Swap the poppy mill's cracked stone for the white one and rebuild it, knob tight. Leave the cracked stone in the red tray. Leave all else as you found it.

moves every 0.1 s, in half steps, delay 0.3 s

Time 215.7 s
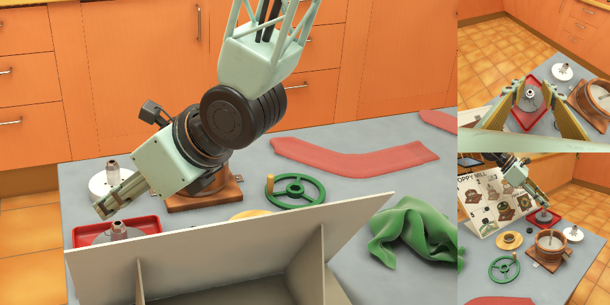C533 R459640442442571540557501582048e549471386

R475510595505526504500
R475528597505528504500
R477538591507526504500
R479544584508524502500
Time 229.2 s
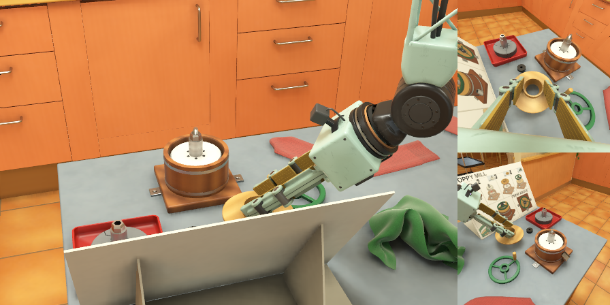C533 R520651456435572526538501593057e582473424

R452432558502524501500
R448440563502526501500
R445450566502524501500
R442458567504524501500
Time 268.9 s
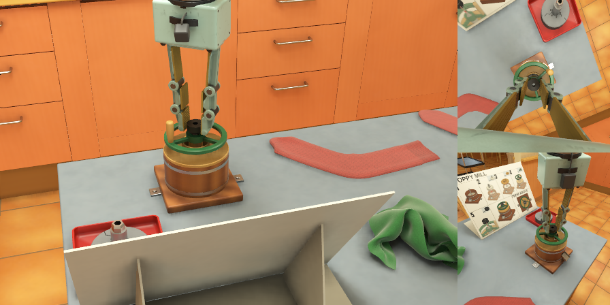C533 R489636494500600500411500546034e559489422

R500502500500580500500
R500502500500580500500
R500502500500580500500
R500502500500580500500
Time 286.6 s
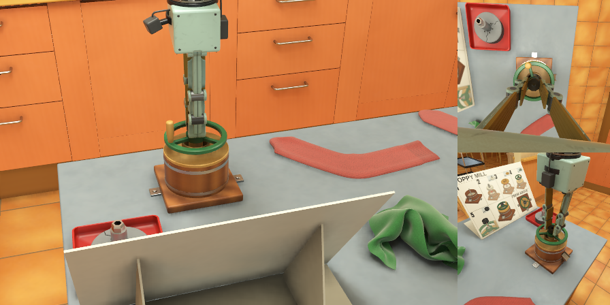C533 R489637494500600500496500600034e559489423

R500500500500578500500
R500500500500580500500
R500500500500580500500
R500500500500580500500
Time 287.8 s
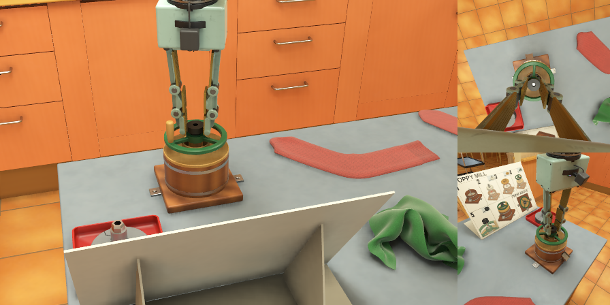C533 R489637494500600500599500485034e559489423

R500500500500542500500
R500500500498542499500
R500500500500540500500
R500500500500540500500
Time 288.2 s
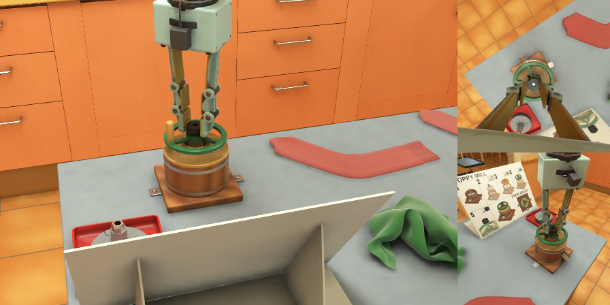C533 R489637494500600500590500456034e558489423

R500500500500542500500
R500500500500544500500
R500500500500544500500
R500498500500542500500
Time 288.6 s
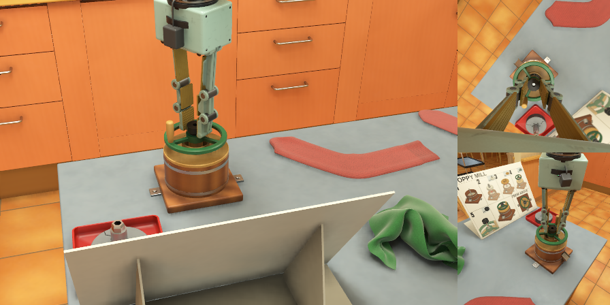C533 R489637494500600500573500431034e559489423

R500498500500530500500
R498498499500520500500
R500498500500516500500
R500498500500516500500
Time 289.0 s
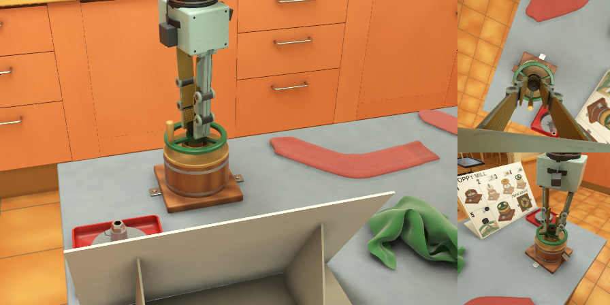C533 R489638494500600500552500415035e558489423

R500498500499516502500
R500498500500518500500
R502498501500528500500
R502498501500538500500
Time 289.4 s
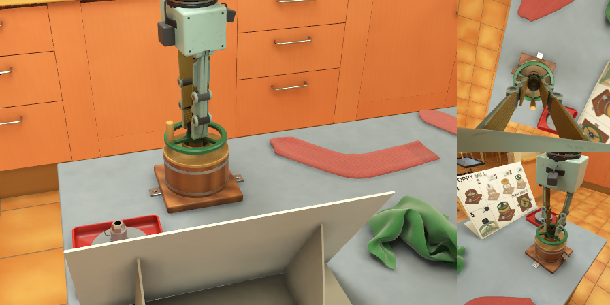C533 R489638494500600500542500409034e558489423

R500498500500542500500
R498498499498540499500
R498498499499526497500
R500498500
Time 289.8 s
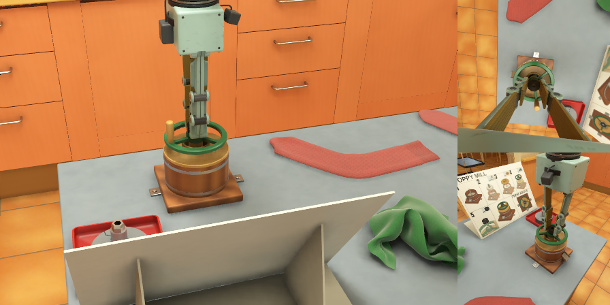C533 R489638494499600500520500402034e559489423

hold
hold
hold
hold
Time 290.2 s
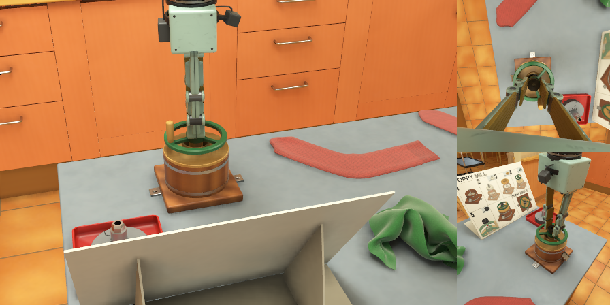C533 R489638494500600499510499401034e558490423

R500496500
R501496498
hold
hold
R500500500500500500500
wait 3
R500500500500500500510
R500500500500500500508
hold
hold
R500500500500496500500
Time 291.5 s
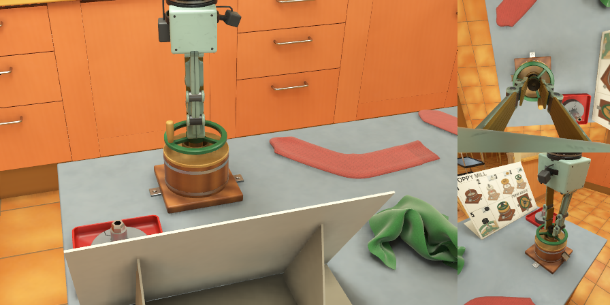C533 R489638494500600499510499401041e558490423

R501498498500468500500
R501496498499436502500
R500498500499420502500
R499500502500418500500
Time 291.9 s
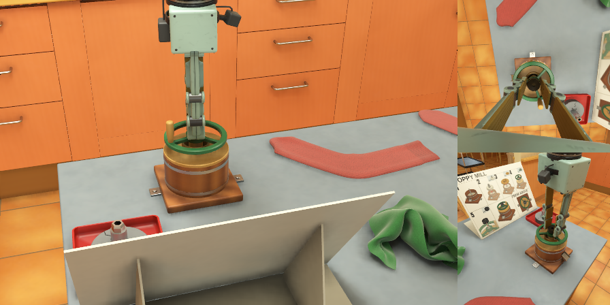C533 R489638494500600499514499401042e558490423

R500502500500416500500
R501500498500416500500
R500500500502418501500
R498500499500424500480
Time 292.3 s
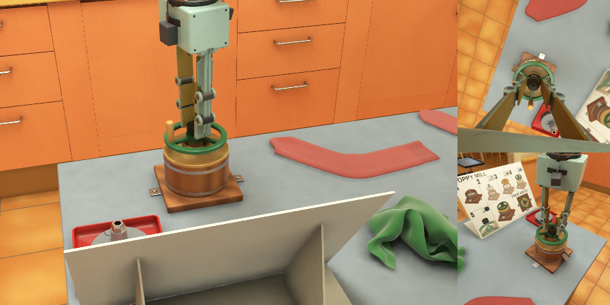C533 R489637494500600499567499426042e558489423

R500498500500452500500
hold
hold
hold
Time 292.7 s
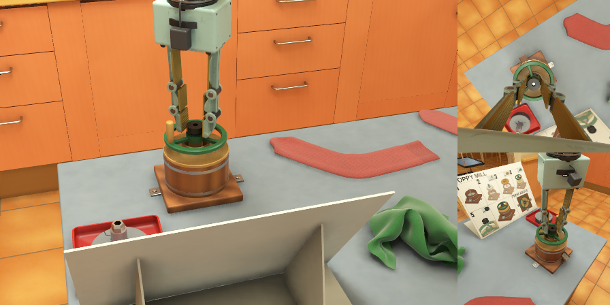C533 R489637493500600500597500476036e558489422

R500500500
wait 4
R500502500
hold
hold
R499502502500518500500
R499502502500536500500
R500502500500544500500
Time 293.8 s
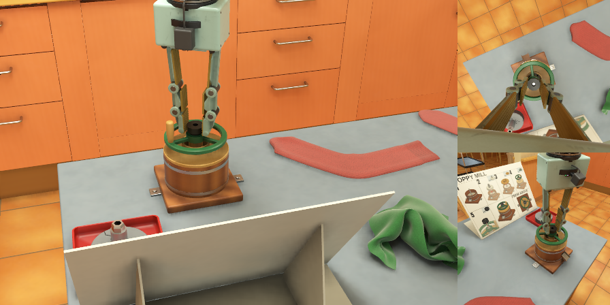C533 R489637494500600500598500478034e558489423

R500502500500542500500
R501502498500532500500
R500500500500522500500
R500500500500516500500
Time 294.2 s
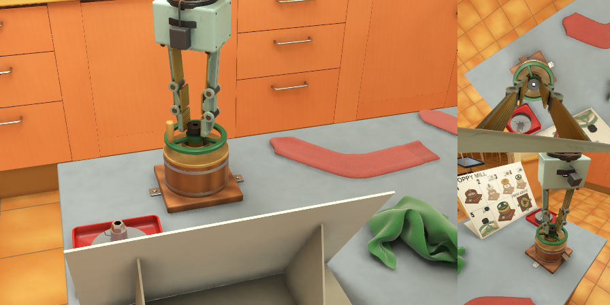C533 R489637494500600500590500456035e558489423

R500500500500514500500
R500500500500514500500
R500500500500518500500
R500500500500530500500
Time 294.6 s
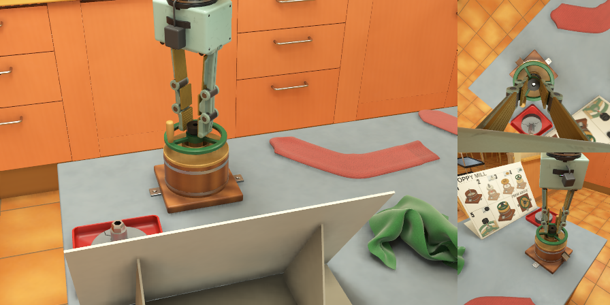C533 R489637494500600500582500443033e558489423

R500500500500496500500
hold
hold
hold
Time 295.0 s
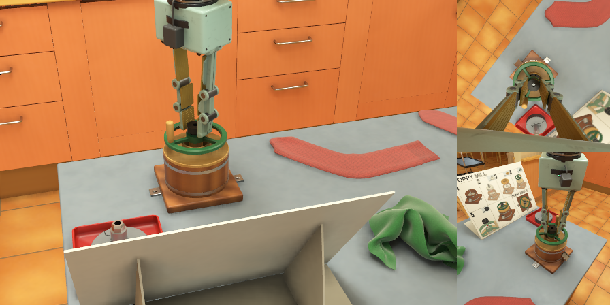C533 R489637494500600500575500434034e559489423

hold
R500500500500514500500
R500500500500528500500
R500500500500526500500
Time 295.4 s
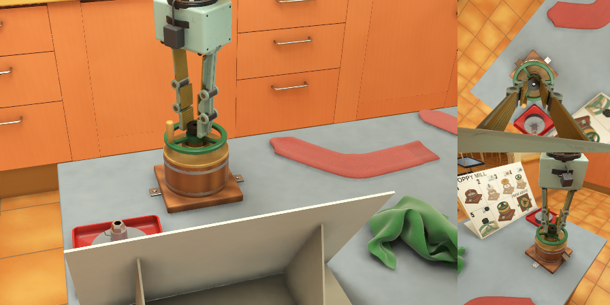C533 R489637494500600500580500439033e558489423

R500500500500514500510
hold
hold
hold
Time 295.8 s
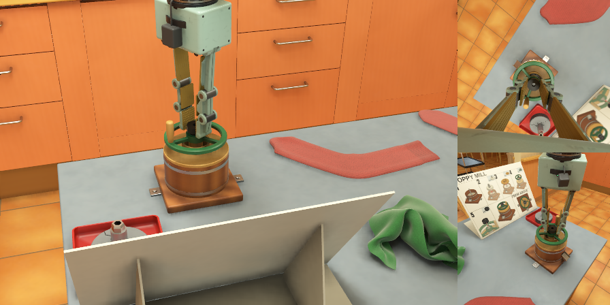C533 R489637494500600500572500430034e558489423

R500496500
R500484500
R500466500
R503446499502500501500
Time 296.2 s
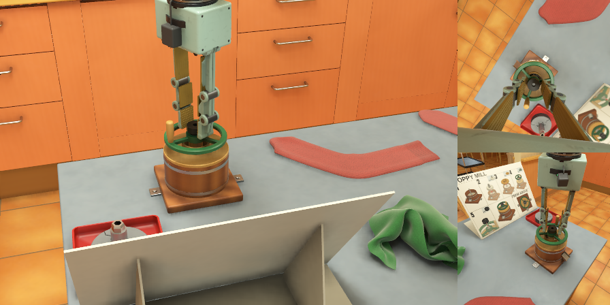C533 R489637494500600500571500429045e559489423

R503436497503500503514
R510434489508500509500
R516440484513500513537
R519448481515500513500
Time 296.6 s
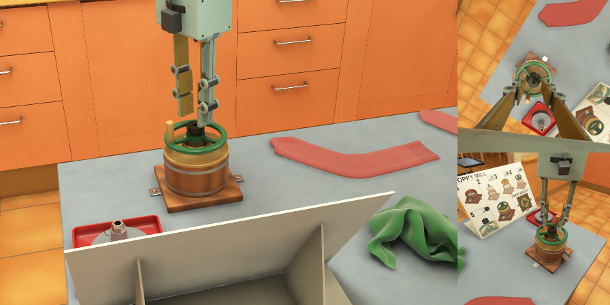C533 R489627493499600501571502429045e562483419

R516458482513500513535
R518462483510500509500
R519462481510500509500
R516468482508500507500
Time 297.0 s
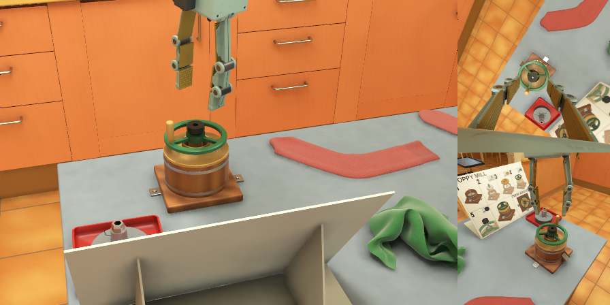C533 R493616490489599511570516430093e571468409

R513478485505500504500
R508488494
hold
R500502500498500499500
